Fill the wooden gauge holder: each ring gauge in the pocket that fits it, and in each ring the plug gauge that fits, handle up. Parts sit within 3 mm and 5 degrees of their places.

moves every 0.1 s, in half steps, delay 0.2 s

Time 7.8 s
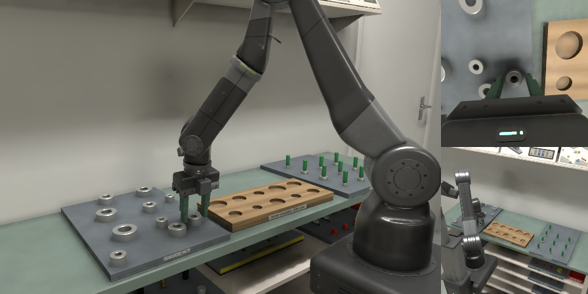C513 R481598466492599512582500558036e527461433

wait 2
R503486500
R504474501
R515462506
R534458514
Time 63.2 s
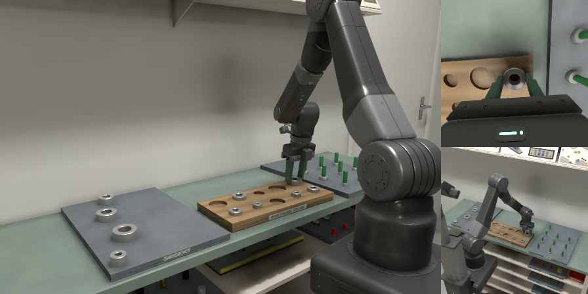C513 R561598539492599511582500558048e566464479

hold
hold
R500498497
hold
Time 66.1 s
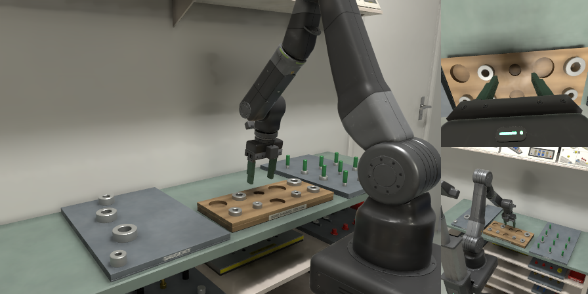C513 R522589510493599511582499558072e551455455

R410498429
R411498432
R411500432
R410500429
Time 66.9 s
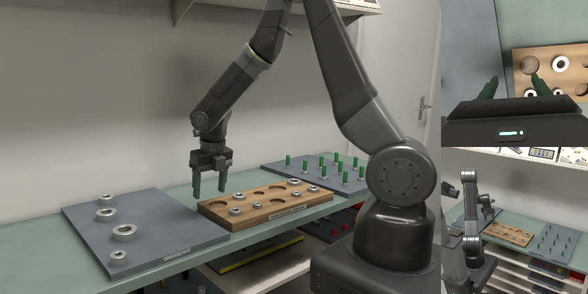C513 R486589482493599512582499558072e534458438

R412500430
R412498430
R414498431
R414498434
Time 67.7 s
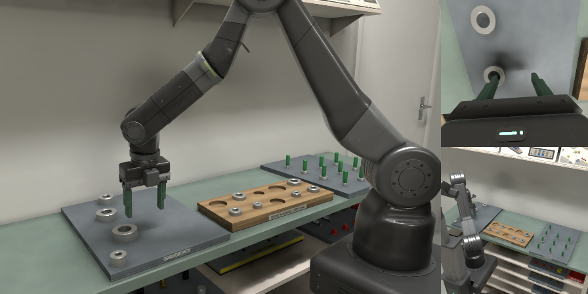C513 R448589453493599511582499558072e516469424

R478514482
R493512493
R501506498
hold
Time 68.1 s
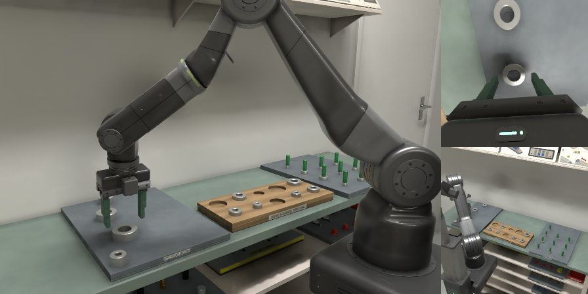C513 R441592448492599511582500558072e512472422

hold
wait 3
R503498502
hold
R504498501
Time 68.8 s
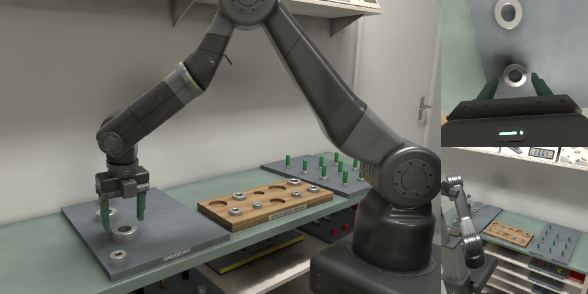C513 R441593448492599511582500558072e512472422

hold
hold
R503502500
R503506500
R503514500
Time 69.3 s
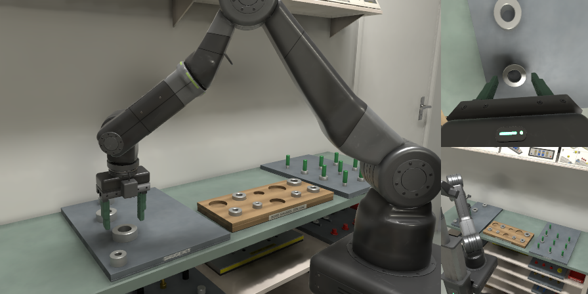C513 R441593448492599511582500558072e512472422

R503522500
R503522500
R502514501
R503506500
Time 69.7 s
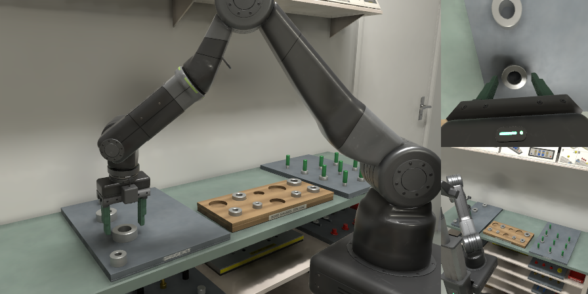C513 R441597448492599511582500558072e509474422

hold
R503498500
R502498501500500500472
hold
R503498500
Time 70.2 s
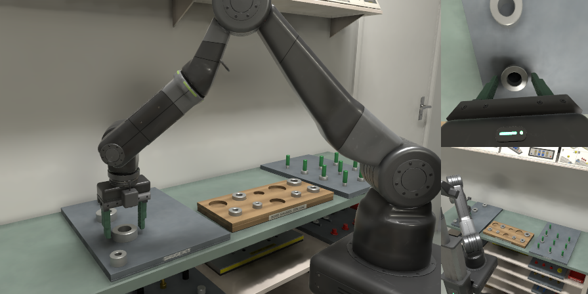C513 R441598448492599511582500558072e509475422

hold
hold
hold
hold
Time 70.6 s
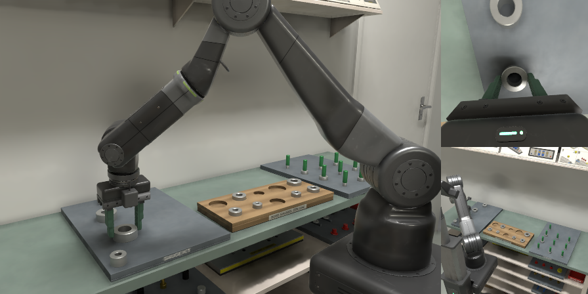C513 R441598448492599511582500558057e509475422

hold
R503486500
R504476501
R513462509
R526456519
R548464536
R569480551
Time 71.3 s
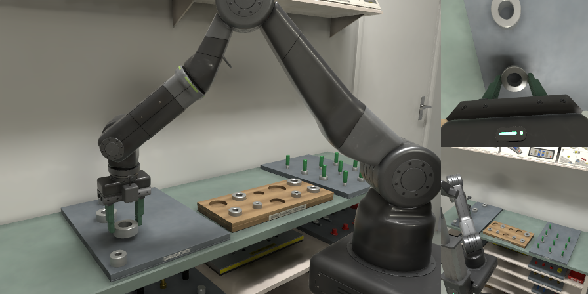C513 R443593449492599511582500558057e513471423

R582492561
R587494564
R589496565
R589496565
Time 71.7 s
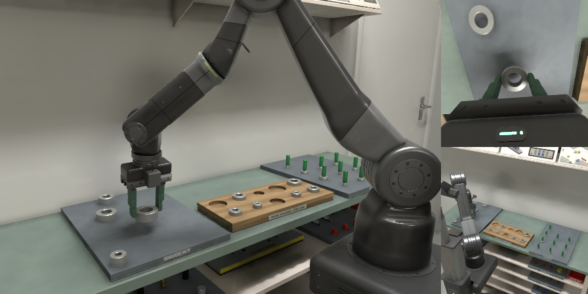C513 R457590460492599511582500558057e522464430

R587496567
R589496565
R589498565
R589498565
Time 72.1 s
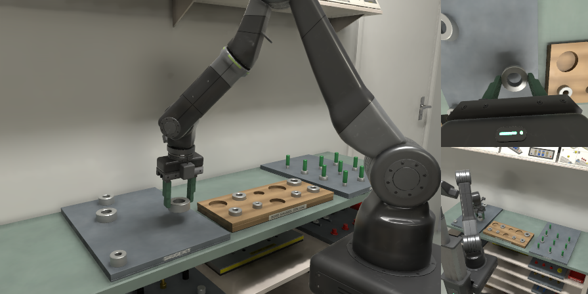C513 R476590475492599511582500558057e531460437

R589498565
R589496565
R587496564
R587496564
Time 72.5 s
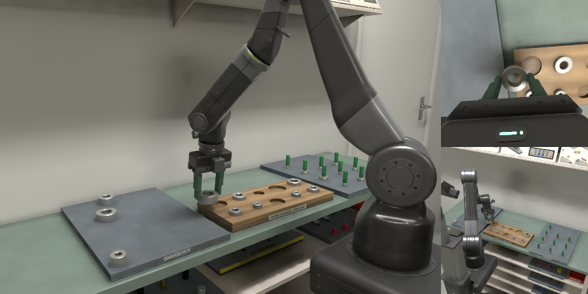C513 R494590489492599511582500558057e539457445

R586496566
R587496567
R589498565
R589498565
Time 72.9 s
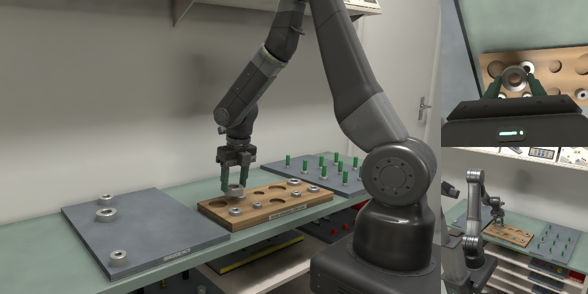C513 R513590503492599511582500558057e547456453

R586498566
R583496563
R576498556
R564502548
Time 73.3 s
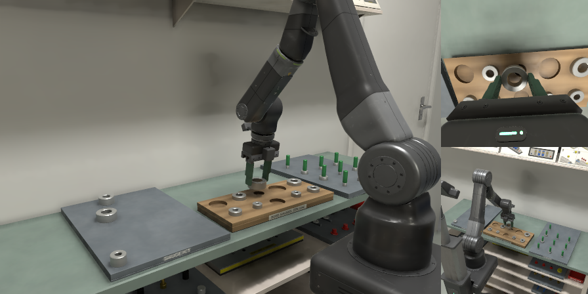C513 R531590517492599511582500558057e555456461

R549508538
R535514527
R520516514
R508514503
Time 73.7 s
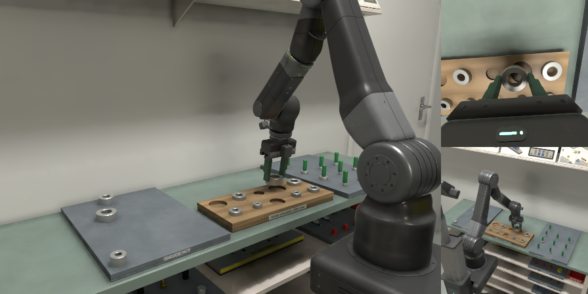C513 R544591527492599511582500558057e559458468

hold
hold
hold
hold
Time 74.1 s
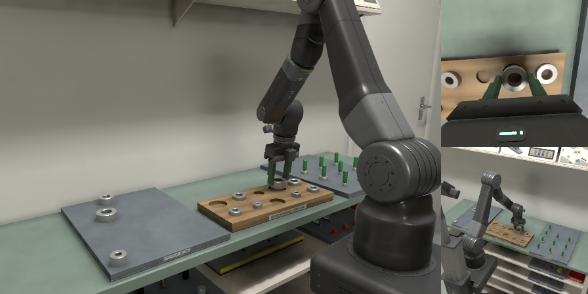C513 R545594528492599511582500558057e559460470

hold
hold
R500498497
R498498496
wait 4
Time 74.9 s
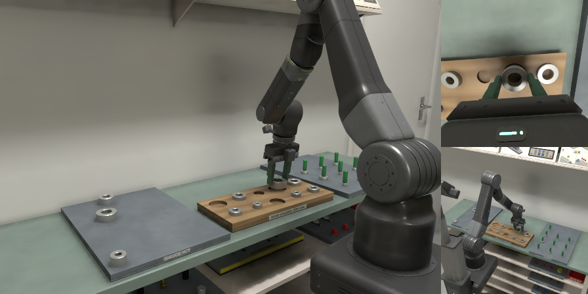C513 R545594528492599511582500558057e559460470

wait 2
R500500500
R500504500
R498506499
R500508497
R502508497
R501508498
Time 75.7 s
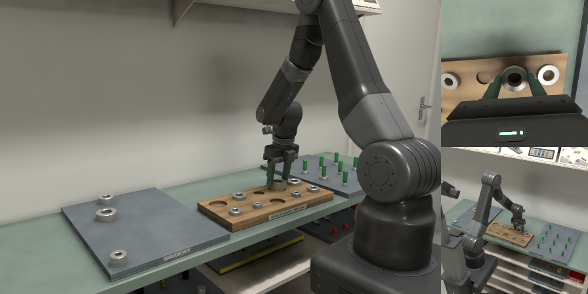C513 R545596528492599511582500558057e558461471

R501508498
R500508497
R500506497
hold
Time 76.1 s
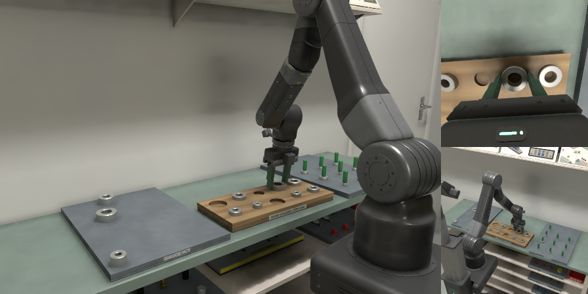C513 R545598528492599511582500558057e557462473

hold
R501498498
hold
hold
hold
R501496498
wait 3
R500498497500500500510
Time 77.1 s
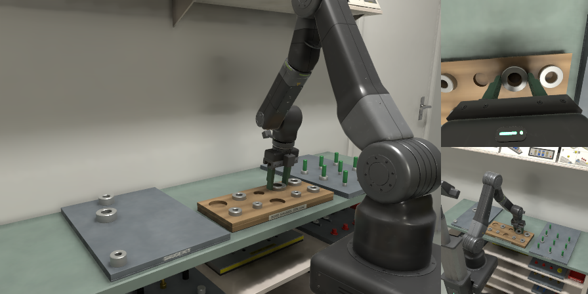C513 R545599528492599511582500558057e557462473

R500498497500500500509
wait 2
R501498498
R501490498
R500478497502500501500
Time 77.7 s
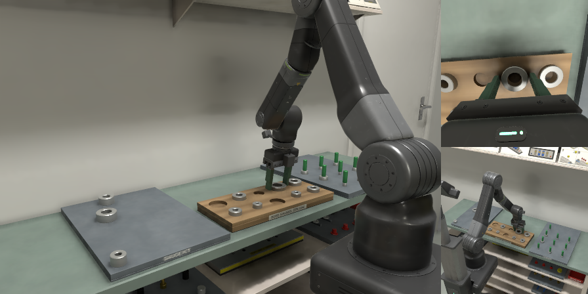C513 R545599528492599511582500558066e557462473

R490462493
R476456485500500500503
R449464476
R425478464
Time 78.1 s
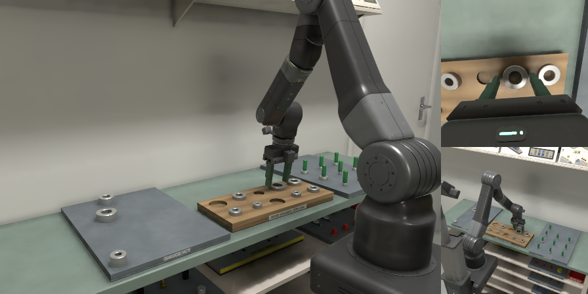C513 R543593528492599512582500558066e558458467

R408488457
R400496454
R399500453
R400500454
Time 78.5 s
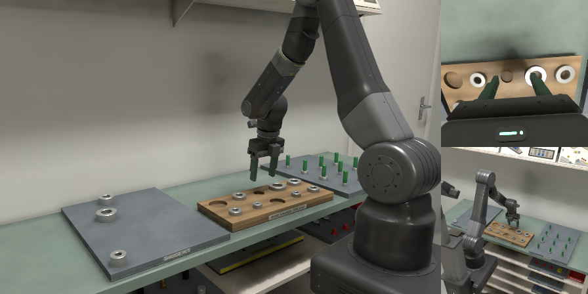C513 R527589520492599511582500558069e551457460

R400498454
R400498454
R400498454
R400498454
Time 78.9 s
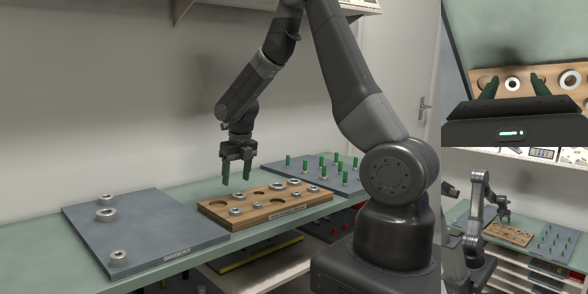C513 R505589511493599512582499558069e541459455

R400498454
R400498454
R400498454
R400498454
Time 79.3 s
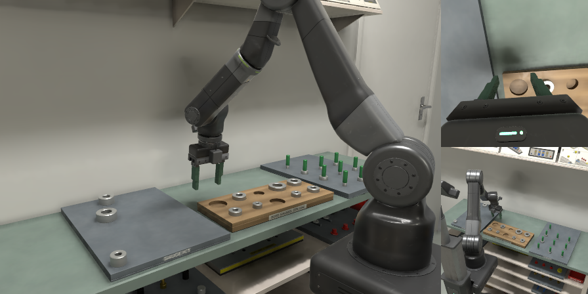C513 R483589501493599512582499558069e530463449

R400498454
R400500454
R402500455
R402498455
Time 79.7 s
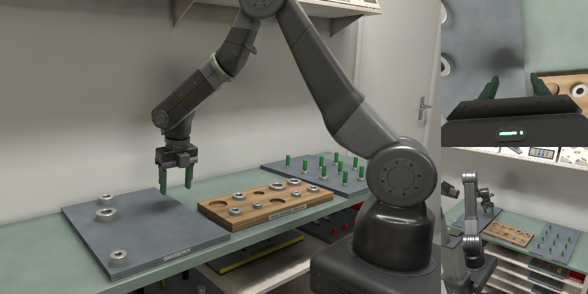C513 R461589491493599512582499558069e520469444

R402498455
R405498457
R415498461
R427500465
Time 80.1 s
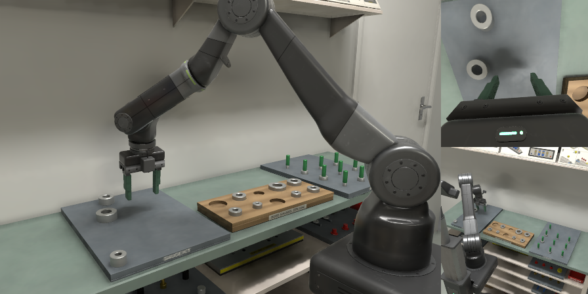C513 R439589481493599512582499558069e509478439

R444508472
R459514481
R478514489
R491510496
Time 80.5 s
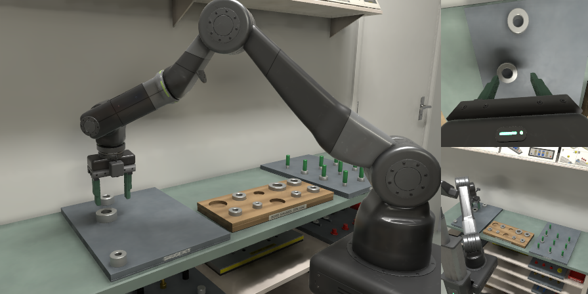C513 R424590475493599511582499558069e501486436

R500506500
hold
R503498500
hold
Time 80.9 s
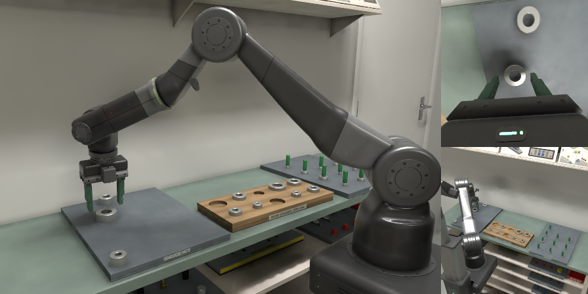C513 R422593474492599511582500558069e500487436

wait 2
R504498501
hold
R504496501
hold
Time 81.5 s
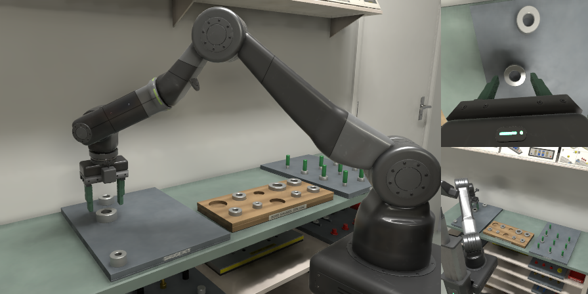C513 R422593474492599511582500558069e500487436

hold
R503500500
R503504500
R503510500
R503518500
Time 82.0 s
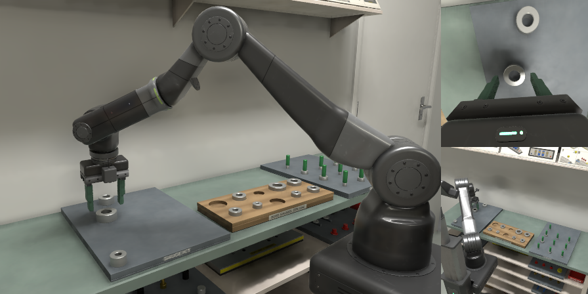C513 R422593474492599511582500558069e500487436

R502522501
R502518501
R503510500
hold
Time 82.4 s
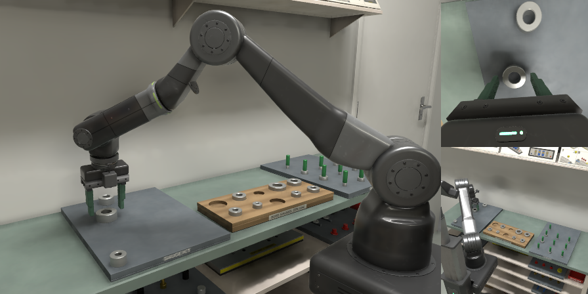C513 R422597474492599511582500558069e499489436

R503500500
R503498500500500500471
hold
hold
hold
